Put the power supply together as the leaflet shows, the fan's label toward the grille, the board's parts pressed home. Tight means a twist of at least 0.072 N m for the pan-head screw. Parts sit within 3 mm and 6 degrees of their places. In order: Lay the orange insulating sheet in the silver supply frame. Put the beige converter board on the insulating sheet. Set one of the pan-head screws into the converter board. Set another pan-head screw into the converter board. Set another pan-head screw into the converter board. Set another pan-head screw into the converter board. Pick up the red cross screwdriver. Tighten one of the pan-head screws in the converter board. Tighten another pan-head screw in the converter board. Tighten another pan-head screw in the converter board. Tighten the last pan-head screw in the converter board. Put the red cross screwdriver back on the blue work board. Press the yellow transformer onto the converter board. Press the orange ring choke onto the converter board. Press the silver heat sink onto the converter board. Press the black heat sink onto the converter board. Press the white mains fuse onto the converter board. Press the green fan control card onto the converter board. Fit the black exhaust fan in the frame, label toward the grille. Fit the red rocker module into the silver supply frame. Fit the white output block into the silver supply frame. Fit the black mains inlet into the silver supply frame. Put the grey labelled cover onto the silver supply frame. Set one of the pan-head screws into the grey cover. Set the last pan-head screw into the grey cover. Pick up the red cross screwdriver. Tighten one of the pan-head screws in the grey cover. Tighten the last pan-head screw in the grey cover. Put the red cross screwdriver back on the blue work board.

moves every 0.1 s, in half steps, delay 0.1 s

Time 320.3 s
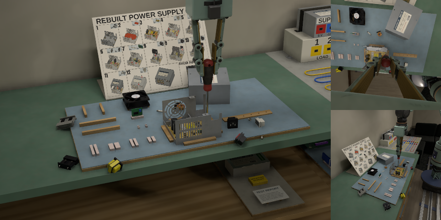C528 R532654608499600502599500511030e638523581

R500500500500474500500
hold
hold
hold
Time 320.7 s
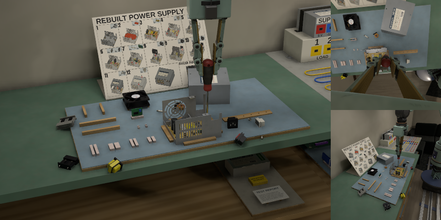C528 R532654609499600502599500515030e638523581

hold
R500502500500516500500
R500504500500532500500
R500504500500524500500
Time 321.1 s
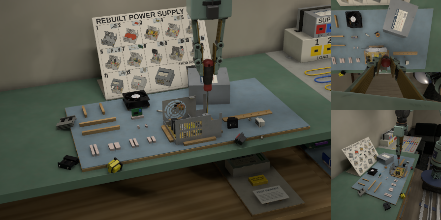C528 R532654608499600502600501507030e638523581

hold
hold
R500504500500510500500
R500504500500516500500
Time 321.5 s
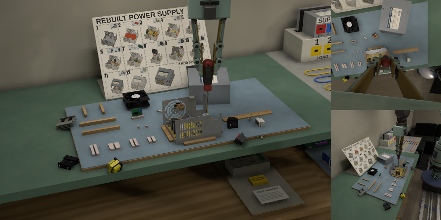C528 R532654608500600502600500499030e638523581

R500504500500512500500
hold
hold
R500504500500510500500
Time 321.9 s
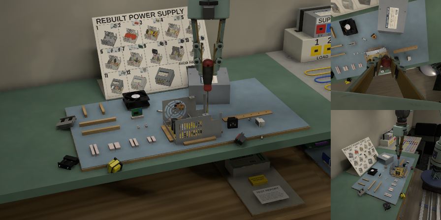C528 R532654608500600502600500494030e638523581

R500504500500516500500
hold
hold
R500504500500500500500
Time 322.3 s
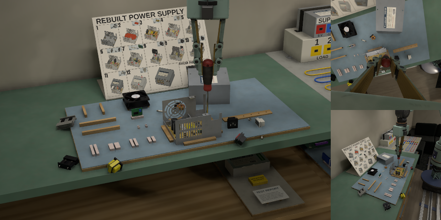C528 R532654608500600502599500488030e638523581

R498504501500498500500
R498502501500494500500
R500500500500492500500
R500492500
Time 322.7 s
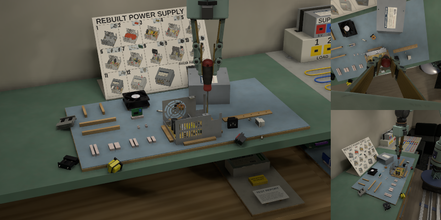C528 R532654608500600502600500491030e638523581

R501482502500496500500
R507470505496482500500
R514466508488464500500
R522474515480452497500
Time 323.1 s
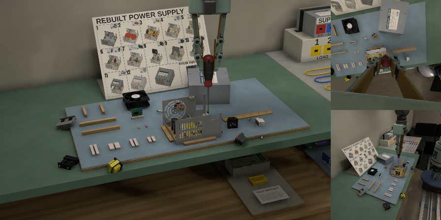C528 R533648609500600499600500506030e640521582

R527488519476446495500
R531500522477442492500
R533506522478442490500
R534512524481442488500
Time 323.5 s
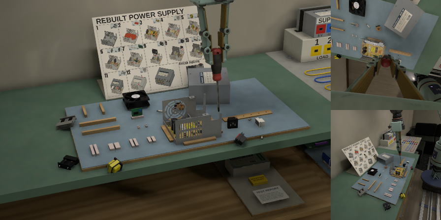C528 R540647614508598484588501547030e639525591

R536514523482442485500
R536516523484442484500
R535520526485440481500
R537522525488440479500
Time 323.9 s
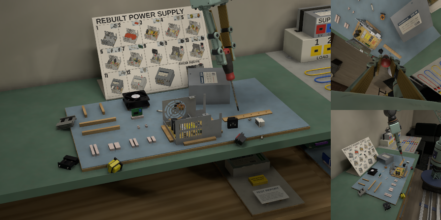C528 R548650619526594480559501581030e631535597

R537526525492442477500
R536528523493442476500
R534532524496440477500
R532534521498440476500
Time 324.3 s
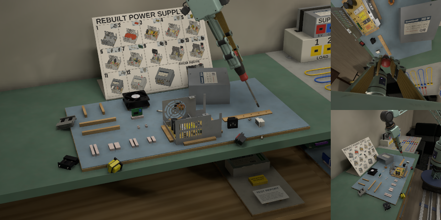C528 R555656625547588490519501598030e623546597

R531536519502440476500
R526542517503444477500
R520544514505450481500
R505544509506468487500
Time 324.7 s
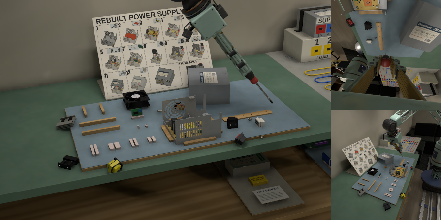C528 R561664629560579512478501598030e616552590

R492544498
R478544494498498508500
R470548492492500523500
R471552493491500533500
